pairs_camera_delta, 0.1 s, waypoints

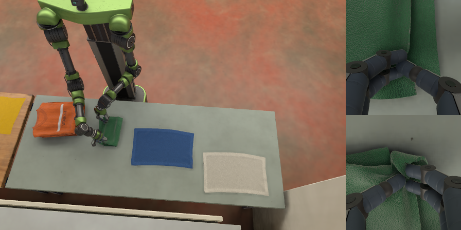R -543 196 1846, 5 41 91, -99 -7 9, 0, tips 0 -6 140, 12 10 144, -12 9 145. L -544 51 1906, 6 73 68, -99 -5 14, 0, tips 0 0 140, 12 -4 144, -12 -5 144. Base. Camera 2599, 2 -40 -91

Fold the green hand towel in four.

R: position x=+1 y=+2 z=+2 rotation rx=-0.1 ry=+0.0 rz=+0.1 thumb thumb_x=+0 thumb_y=+14 thumb_z=-7 index index_x=+0 index_y=-14 index_z=-6 middle middle_x=+0 middle_y=-15 middle_z=-6 | L: position x=-8 y=-3 z=-1 rotation rx=+0.5 ry=+1.6 rz=-0.7 grip=+12 thumb thumb_x=+0 thumb_y=+19 thumb_z=+5 index index_x=+0 index_y=-16 index_z=+2 middle middle_x=+0 middle_y=-14 middle_z=+2 | base forward=-1 left=+0 turn_left=+0.0
